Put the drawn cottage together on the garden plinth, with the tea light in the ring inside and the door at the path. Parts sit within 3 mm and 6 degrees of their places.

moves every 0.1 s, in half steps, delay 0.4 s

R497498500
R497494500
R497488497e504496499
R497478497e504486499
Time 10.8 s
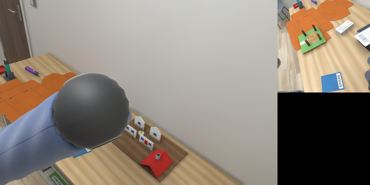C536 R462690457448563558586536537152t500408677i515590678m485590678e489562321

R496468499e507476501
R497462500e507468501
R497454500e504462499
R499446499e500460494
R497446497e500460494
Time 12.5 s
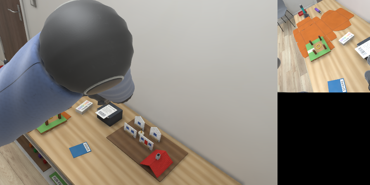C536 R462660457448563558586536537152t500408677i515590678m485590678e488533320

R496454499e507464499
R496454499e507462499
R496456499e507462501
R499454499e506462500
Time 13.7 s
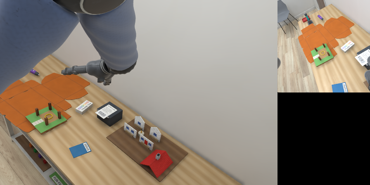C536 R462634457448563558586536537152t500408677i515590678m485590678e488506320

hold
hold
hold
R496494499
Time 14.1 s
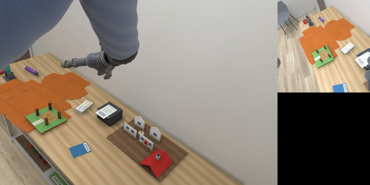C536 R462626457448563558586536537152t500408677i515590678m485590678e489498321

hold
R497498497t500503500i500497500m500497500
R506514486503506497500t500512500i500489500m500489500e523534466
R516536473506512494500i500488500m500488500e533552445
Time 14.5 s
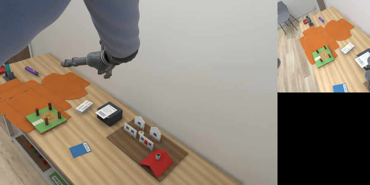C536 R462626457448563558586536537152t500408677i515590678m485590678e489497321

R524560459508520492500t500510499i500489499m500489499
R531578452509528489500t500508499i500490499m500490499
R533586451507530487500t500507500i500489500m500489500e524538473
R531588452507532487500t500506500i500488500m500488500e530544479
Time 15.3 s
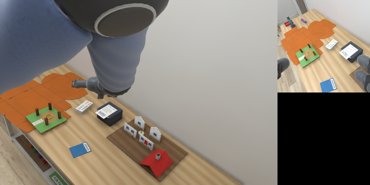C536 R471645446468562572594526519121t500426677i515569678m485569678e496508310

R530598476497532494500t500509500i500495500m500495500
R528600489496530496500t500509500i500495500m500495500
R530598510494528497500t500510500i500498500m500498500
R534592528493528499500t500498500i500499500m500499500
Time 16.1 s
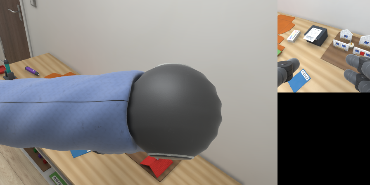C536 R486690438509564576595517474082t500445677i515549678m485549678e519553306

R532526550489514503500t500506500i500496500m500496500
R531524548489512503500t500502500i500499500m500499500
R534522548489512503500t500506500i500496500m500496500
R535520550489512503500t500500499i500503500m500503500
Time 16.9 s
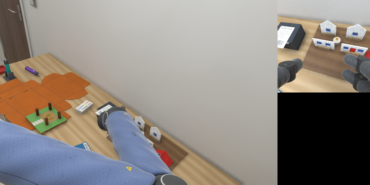C536 R502707459521574563586516452072t500451677i515545678m485545678e525604306

R540520551483510503500
R542518551482510501500
R544518552480510503500
R547520555479512501500
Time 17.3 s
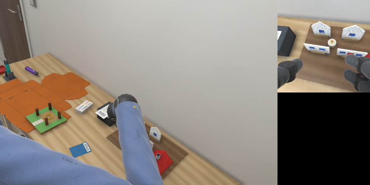C536 R510712470522581554582514445075t500450676i515548678m485548678e522632315

R549522558476512501500
R541518550479508501500e487518612
R528510534484506499500e498490578
R517502514492504497500e504480544
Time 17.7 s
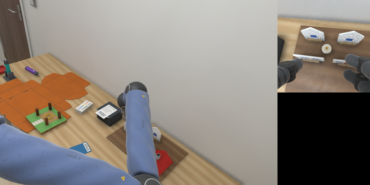C536 R521718483523589540578508437076t500450677i515548678m485548678e519650342

R507496504e503490517
hold
hold
hold
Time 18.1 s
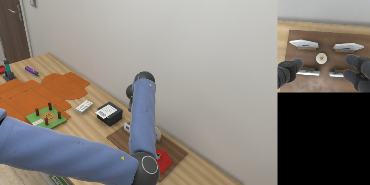C536 R527722491524593528575501434076t500450677i515548678m485548678e518651357

hold
hold
R494494497
hold
hold
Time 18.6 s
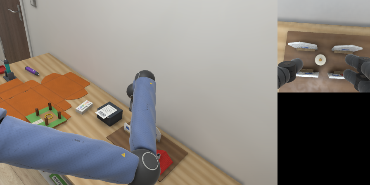C536 R528722491524593528575500434076t500450677i515548678m485548678e518650359

hold
R500510508492500506500t500505500i500495500m500495500e496500533
R500522517484500513500t500512500i500488500m500488500e497484562
R500532523480502517500t500512500i500488500m500488500e501464575
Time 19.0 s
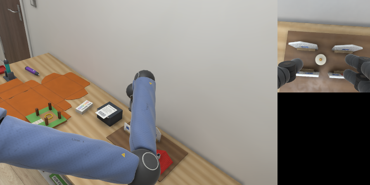C536 R527721491524593528575500434076t500450677i515548678m485548678e518650359

R501546518479502518500t500502500i500499500m500499500e498464575
R501556513482500518500t500509498i500493499m500493499e494474568
R500552506t500501500i500499500m500499500e497482542
R500536500497500503500t500509498i500492499m500492499e500488517
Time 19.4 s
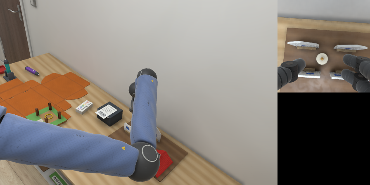C536 R528725493519596521575500434062t500458677i515542678m485542678e518649365

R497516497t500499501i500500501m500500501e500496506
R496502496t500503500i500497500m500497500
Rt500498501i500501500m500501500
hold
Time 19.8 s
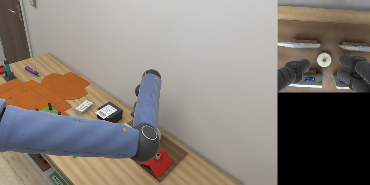C536 R528737495509599510575500433050t500464676i515536678m485536678e518642378

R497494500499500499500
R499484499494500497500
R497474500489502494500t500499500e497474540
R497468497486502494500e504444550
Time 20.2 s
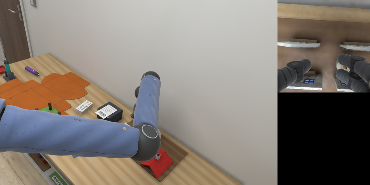C536 R528738495509599510575500433046t500466676i515534678m485534678e518641378

R497466497486500494500e507426552
R509478486482500504500e503424557
R520498472476502518500e494426568
R530514465476504530500e487432569
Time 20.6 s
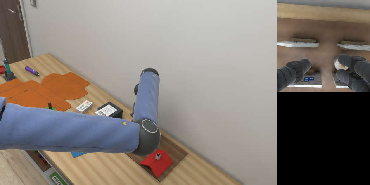C536 R528736495511599505574495433048t500464676i515535678m485535678e518639381

R530522468489502528500e491462537
R523524475503502523500e501488507
R511516480504500513500e501498496
Re497502506
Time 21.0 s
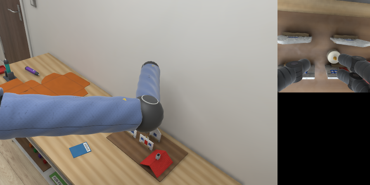C536 R531734491505599491574490434049t500464676i515535678m485535678e519623392

hold
hold
hold
R497502497
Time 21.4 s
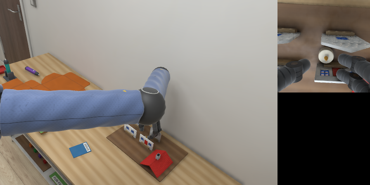C536 R535738486491599489575500434049t500464676i515535678m485535678e519616394

R500520494e491510514
R501538493e490506521
R501546496e487504524
R499540499e489506528
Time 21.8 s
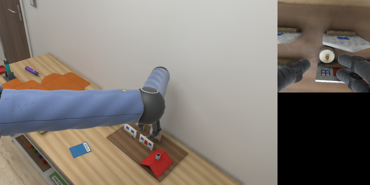C536 R535738487491599489575500434049t500464676i515535678m485535678e519616395

R499522499e491504520
Rt500504500i500496500m500498502
Rt500505500m500499502
Ri500496500
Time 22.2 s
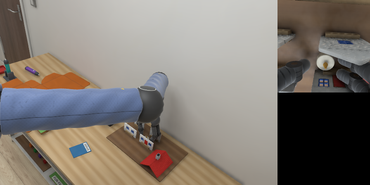C536 R535746486491599489575500434049t500464676i515535678m485535677e518617397

Rt500505500i500496500m500499502
Rt500505500i500496500
Ri500496500
Rt500504500i500496500m500504502
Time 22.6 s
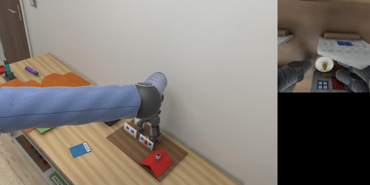C536 R536747486491599487575498434042t500468676i515532678m485534675e517616400

Rt500504500i500496500
Rt500504500i500496500
Rt500504500i500496500m500504503
Rt500499500i500501500
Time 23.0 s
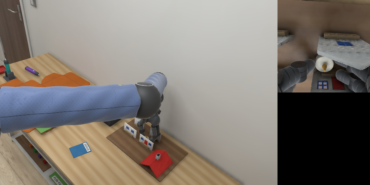C536 R536747486492599487575498434035t500473676i515527678m485534675e517616401

Rt500502499i500499500m500501503
Rt500505498i500496499m500499502
Rt500508497i500494498m500497502
Rt500506498
Rt500503499i500496499m500499502
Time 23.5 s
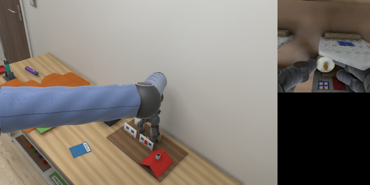C536 R535747486492599487575498434032t500476677i515525678m485535675e517616401

Ri500497499
hold
Rt500502500
R496506499
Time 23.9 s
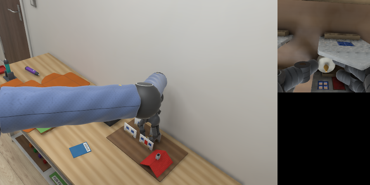C536 R536747486492599487575498434028t500479675i515524678m485534675e517616400

R494478500506504503500e507480487
R492444500504508501500e511448483
R484408499504514501500i500497500m500499501e518432479
R475390500503518500500t500503499i500497500m500498500e517440477
R465388501500522500500t500502501i500498501m500497501
R470426504i500497501m500497501
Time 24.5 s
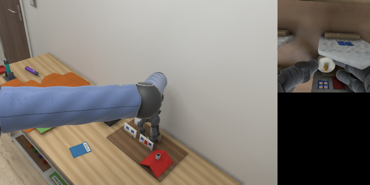C536 R535746486491599488574499433027t500480675i515524677m485534676e517614400

R484474501499506501500t500501502i500497501m500497501
Rt500503501i500496501m500496501
R499500501t500504500i500495500m500495500
Rt500505500i500495500m500495500
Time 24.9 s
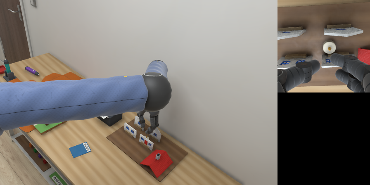C536 R530723487490599491564500423021t500483675i515520677m485532677e522599392

Rt500505500i500494500m500494500
Rt500505500i500495500m500495500
Rt500504500i500494500m500495500
R499498499500502500500t500494500i500504500m500492500
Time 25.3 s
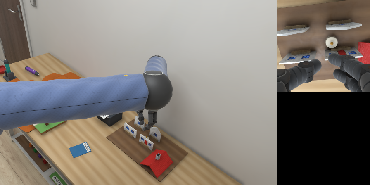C536 R530723487489599491563500423015t500485677i515517678m485528678e522600393

R500498497499518499500t500484500i500514500m500502500e497496511
R503496497496538496500t500477500i500521500m500512500e494482514
R507494496493560493500t500479500i500520500m500516500e493482513
R508494494492578492500e497498508
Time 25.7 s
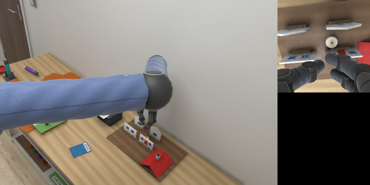C536 R530723487489599491563500423003t500491677i515510678m485522678e522599393

R508496492492588492500e501514501
R508496494492590492500e501522501
R507498496490592490500e497524503
R506500494490594490500e500526506
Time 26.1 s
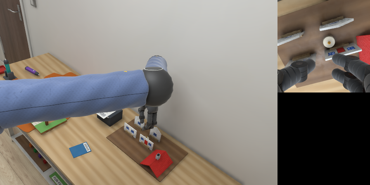C536 R531723487489599491541496409036t500470677i515528678m485529678e521596393

R504498496490594490500e497520503
R506500494492592492500
R504502496492592492500
R504502496490592493500
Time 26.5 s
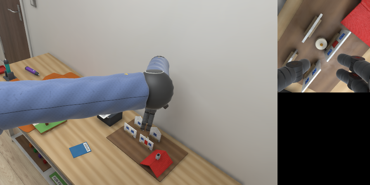C536 R534723486490599491468488406048t500464677i515534678m485535678e522599391

R503504497490592493500
R503504497490594490500
R501506496490594490500e496518507
R501506496492592492500
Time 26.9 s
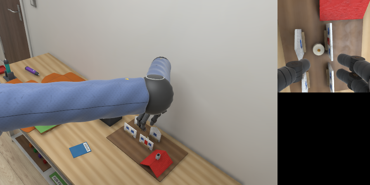C536 R535724485490599491416487448048t500464677i515534678m485535678e522603390

R500506497492590492500e496508510
R500508497492590492500e494500508
R499516499493574493500e493504513
R497532497496552496500e493510518
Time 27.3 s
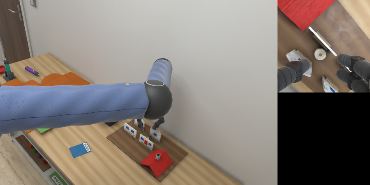C536 R536725485491599491401491506048t500464677i515534678m485535678e522606390

R496544499497530497500e490512524
R500548500e489510528
R499536499e490506524
hold
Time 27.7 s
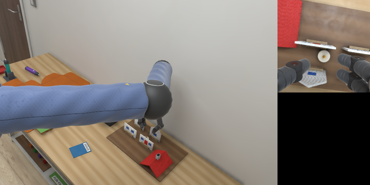C536 R537728485491599491422498563048t500464677i515534678m485535678e522606390

hold
hold
hold
hold
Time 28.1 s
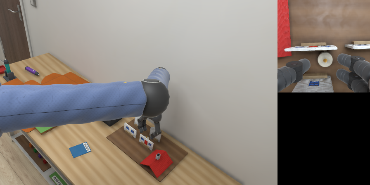C536 R537738485491599491431500573048t500464677i515534678m485535678e521607394

R497520500
R497542500
R497550500
R497538500
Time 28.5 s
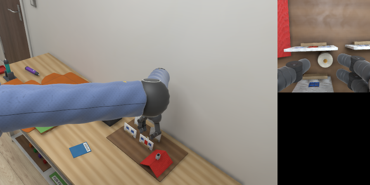C536 R537738484491599491431500573048t500464677i515534678m485535678e521607393

R496522499
hold
hold
Rt500505500i500495500m500496500
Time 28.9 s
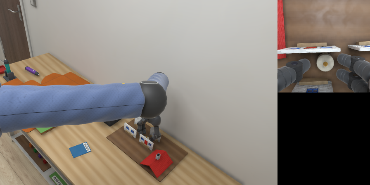C536 R537746485491599491431500573048t500464677i515534678m485535678e519611396

Ri500494500m500495500
Rt500505500
Rt500505500i500494500m500495500
Rt500505500i500494500m500495500
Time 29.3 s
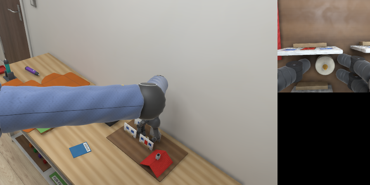C536 R537749485491599492431500573048t500464677i515534678m485535678e519613396

Rt500505500i500494500m500495500
Rt500505500i500494500m500495500
Rt500502500i500498500m500495500
Rt500500499i500499499m500495500
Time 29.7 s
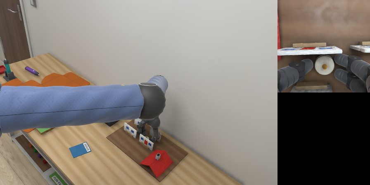C536 R536749485491599492431500573038t500469677i515528678m485531678e519613396

Rm500495500
Rm500495500
Rm500495500
Rt500499500m500495500
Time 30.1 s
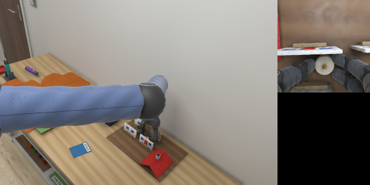C536 R537749485491599492431500573029t500474677i515524679m485526678e519613396

Rt500501500m500499500
Rt500504499i500497499m500498499
Rt500508498i500495498m500496498
Rt500508498i500494499
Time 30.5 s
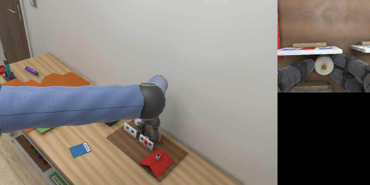C536 R536749485491599492431500573028t500472676i515524678m485522678e519613396

Rm500495499
hold
Ri500494498m500494499
hold
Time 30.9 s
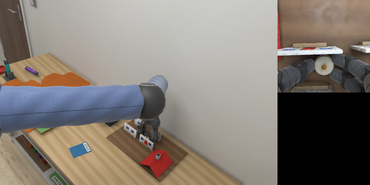C536 R537749485491599492431500573026t500474676i515523677m485521678e519613396

R499494499
R497476497
R497454497
R497440500
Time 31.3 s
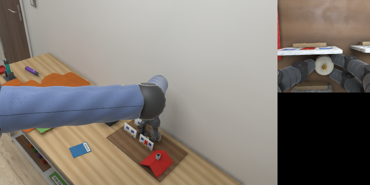C536 R537749485491599492431500573025t500474676i515522678m485521678e519613396

R493436499e503472497
R477426503500494500500e504464499
R456416507500486500500
R422424515500478500500
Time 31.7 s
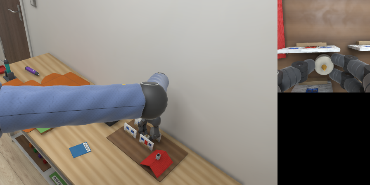C536 R537743485491599492431500573025t500474676i515522678m485521678e520611395

R395440522500472500500e494472520
R378458525499466501500e486450545
R373468528499464501500e480442557
R371478527500462500500e477458557
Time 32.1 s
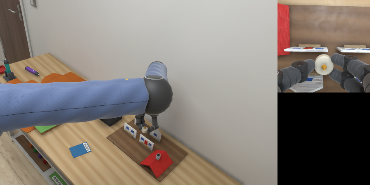C536 R531728486492599492426500568025t500474676i515522678m485521678e522603391

R371486524500458500500e476480555
R371490524500456503500
R371496524500454503500
R373492528501454501500e463494568
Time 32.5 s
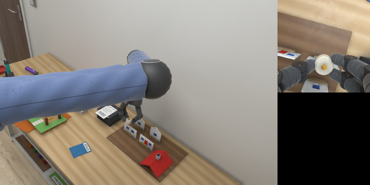C536 R506720491495599490412500548025t500474676i515522678m485521678e520592397

R371498527500454500500
R370498528500454500500
R370502525500452503500
R373504525500452503500e446498576
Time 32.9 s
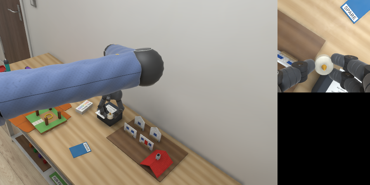C536 R479718496498599489401500517025t500474676i515522678m485521678e515589408

R373506525501454501500
R371508527501456501500
R371510524501458501500
R373512525501460501500e422508578
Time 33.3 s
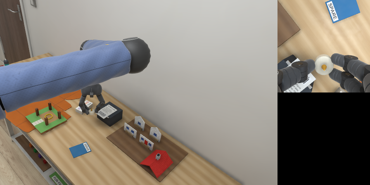C536 R452719502501599489402499482025t500474676i515522678m485521678e505588424

R373514525501462501500
R373514525500464500500
R377514524500468500500
R391518521501474501500e422514558
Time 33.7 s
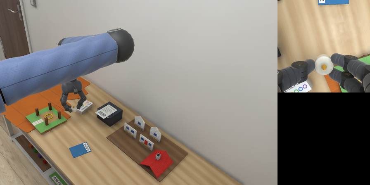C536 R425721508504599491413499452025t500474676i515522678m485521678e491589441

R409518517501482501500
R439514513501488501500
R462516504
R486504503501498501500
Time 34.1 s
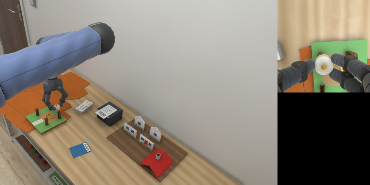C536 R399726513506599491427499431025t500474676i515522678m485521678e473591457

R494498500
hold
hold
hold
